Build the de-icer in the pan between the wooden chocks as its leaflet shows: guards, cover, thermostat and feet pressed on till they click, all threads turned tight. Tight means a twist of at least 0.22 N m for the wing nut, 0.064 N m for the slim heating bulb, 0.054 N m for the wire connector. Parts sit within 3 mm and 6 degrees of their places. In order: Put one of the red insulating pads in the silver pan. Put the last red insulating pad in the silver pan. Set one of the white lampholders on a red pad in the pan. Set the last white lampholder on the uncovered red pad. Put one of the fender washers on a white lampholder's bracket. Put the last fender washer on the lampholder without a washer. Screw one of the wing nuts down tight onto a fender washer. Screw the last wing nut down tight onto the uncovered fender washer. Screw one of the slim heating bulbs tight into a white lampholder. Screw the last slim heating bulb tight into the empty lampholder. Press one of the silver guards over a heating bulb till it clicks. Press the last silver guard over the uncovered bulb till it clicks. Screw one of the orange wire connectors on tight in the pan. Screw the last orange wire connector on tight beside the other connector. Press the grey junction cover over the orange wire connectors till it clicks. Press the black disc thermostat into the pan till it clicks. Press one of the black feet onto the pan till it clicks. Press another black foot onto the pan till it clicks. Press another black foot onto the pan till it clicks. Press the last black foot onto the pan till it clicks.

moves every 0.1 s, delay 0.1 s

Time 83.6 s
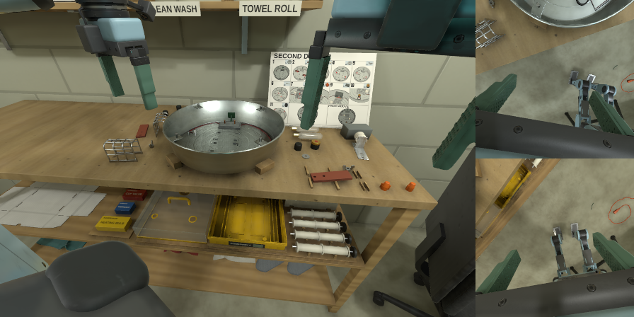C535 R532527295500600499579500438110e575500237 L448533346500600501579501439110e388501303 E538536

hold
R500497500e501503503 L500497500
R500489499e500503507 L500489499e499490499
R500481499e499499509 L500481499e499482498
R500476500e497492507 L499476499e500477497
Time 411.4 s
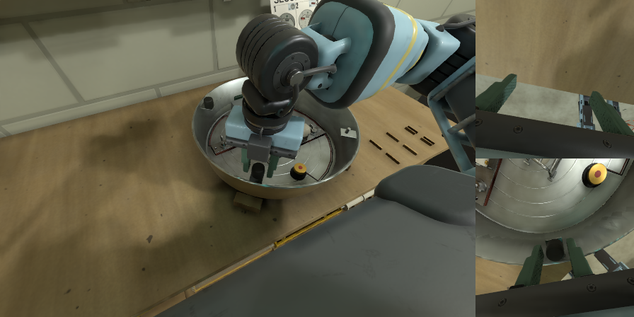C551 R509582306501600499596499472036e583536327 L382570237500600501590500543110e372526161 E474552

R503475502e502484498
R512471510500502500508
R526481522500505500500
R537491533500508500500
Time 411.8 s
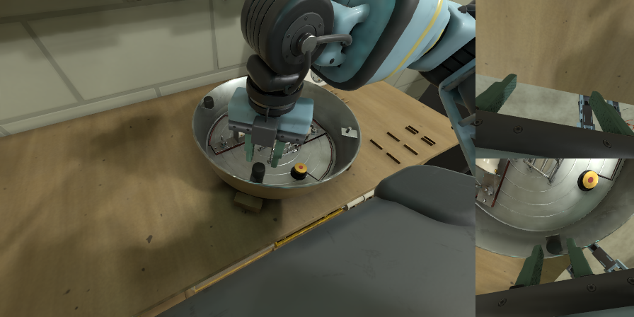C551 R512573308501600499596499470038e586531326 L382569237500600500590500543110e372525161 E474552

R542498538500510500500
R544500540500511500500e542506479
R544500540501511499500e537503479
R544500540501510499500
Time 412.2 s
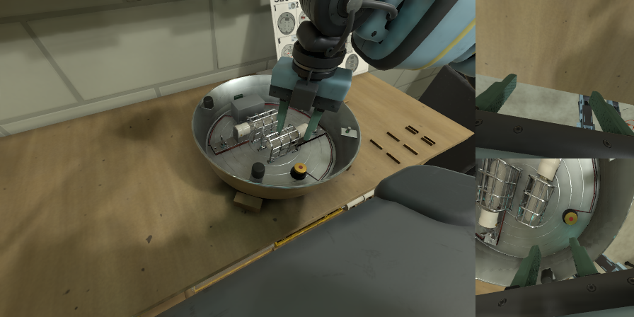C551 R532571326500600499589499455044e608534315 L382569237500600501590500543110e372526161 E474552

R544500540500510500500
R545500540500511500500
R544501540501511500500
R544500540501511500500
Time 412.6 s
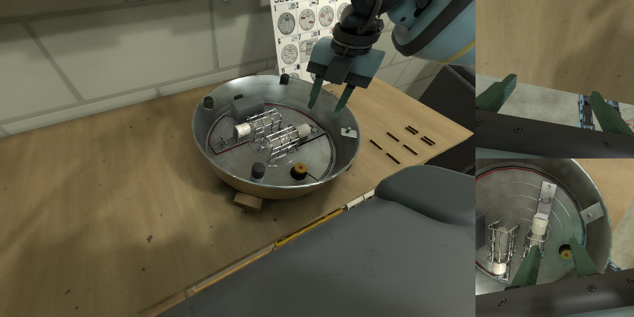C551 R552571344500600499581499441044e618537308 L382570237500600501590500543110e372526161 E474552

R544500540501511500500
R541504538501510499500
R538510535501509499500
R531522530500508500500e503502498
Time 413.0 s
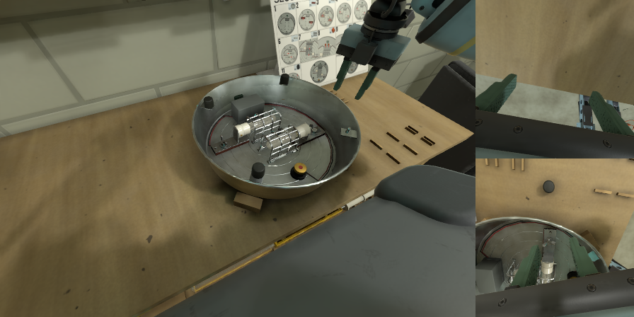C551 R569572359500600499572500430044e620538305 L382570237500600501590500543110e372526161 E474552

R524539524500506500500
R517545517501503499500
R511542512501501499500
R506528507
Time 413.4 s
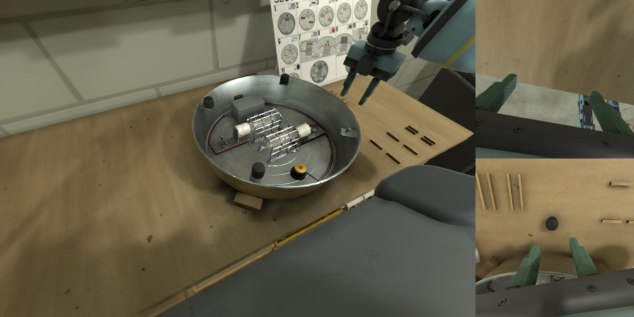C551 R581586369500600499565499424044e621541304 L382570237500600500590500543110e372525161 E474552

R502512503
hold
R499500500
hold
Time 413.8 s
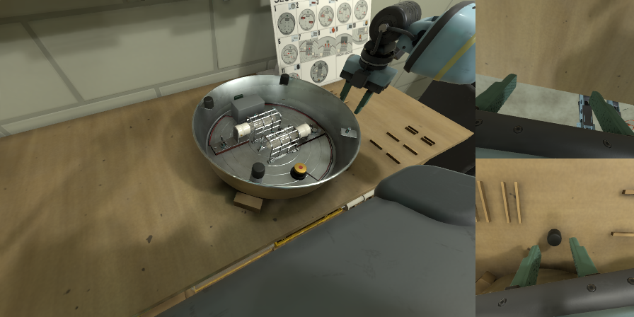C551 R582594371500600500565500424044e621542305 L382570237500600501590500543110e372525161 E474552

hold
hold
R499500500
hold
hold
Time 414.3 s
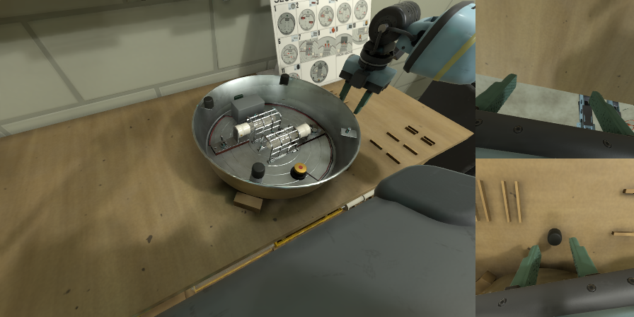C551 R582594371500600500565500424044e621542305 L382570237500600500590500543110e372525161 E474552

hold
R501510500500501501500
R501520501
R501521501
R500517500
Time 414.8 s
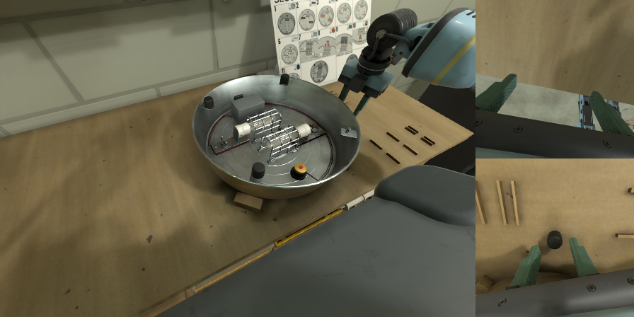C551 R582598371500600500564500423044e622543304 L382570237500600500590500543110e372525161 E474552

R500512500
R500508500
hold
R500502500500500500460
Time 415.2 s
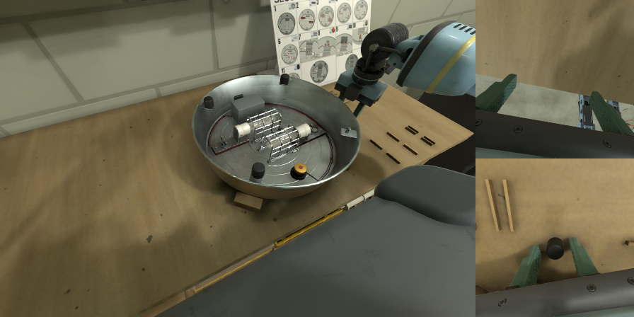C551 R582604371500600500564500423044e622545304 L382570237500600500590500543110e372525161 E474552

R500501500500500500460
R500500500500500500463
hold
R500500500
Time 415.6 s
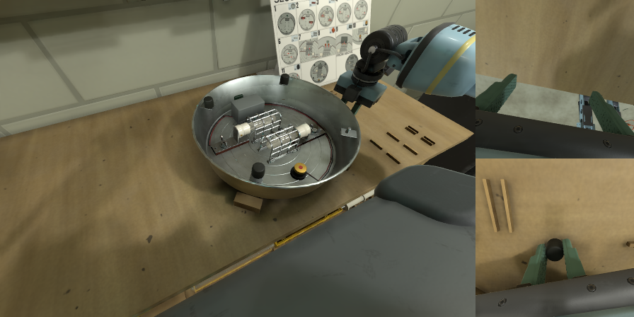C551 R582604371500600500564500423024e621545304 L382570237500600500590500543110e372525161 E474552

hold
hold
R497479493500504500500
R494458485500509500500
R492447479500514500500
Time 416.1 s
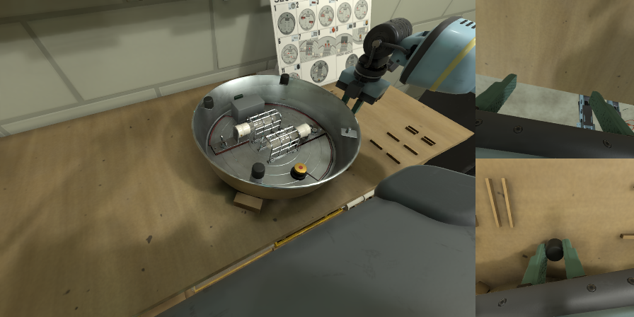C551 R581598369500600500561500421024e622544304 L382570237500600500590500543110e372525161 E474552

R491446474500519500500
R488454467499526500500
R484468461499531500500
R482485456499536500500
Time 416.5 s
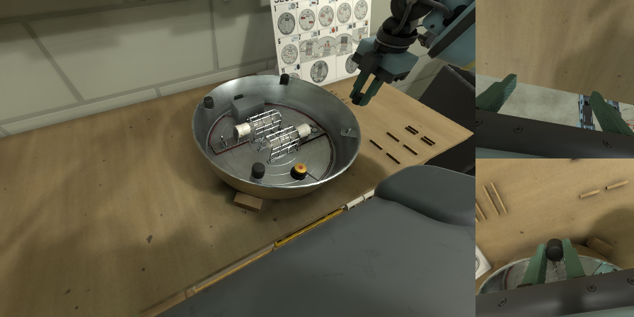C551 R577577356500600501531501405024e626540300 L382570237500600500590500543110e372525161 E474552

R481499453499538501500
R482506456499534501500
R485508462499528501500
R491506477499517500500
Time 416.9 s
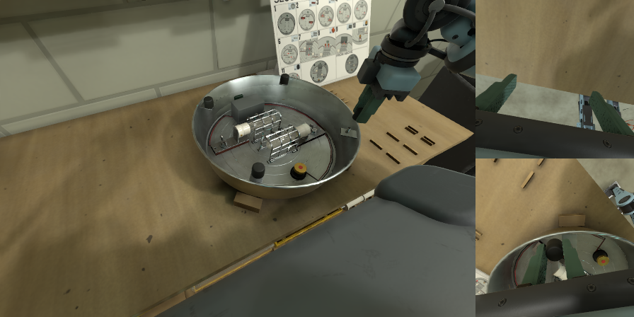C551 R569576337500600501479501402024e630540295 L382570237500600500590500543110e372525161 E474552

hold
R499501500
hold
R499500500
